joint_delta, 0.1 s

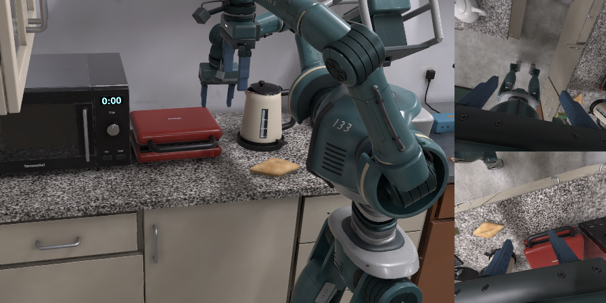R joints 20 120 -9 127 -69 88 -60, 290 -413 304, 1 -19 -98, 100 -3 1, 65. L joints 149 6 -105 70 147 -105 63, 352 -10 526, 0 0 -100, 0 -100 0, 110. Torso joints 464. Camera 668 1105 915, -24 -86 -44, -97 24 5

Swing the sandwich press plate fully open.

R484509445492446451654495
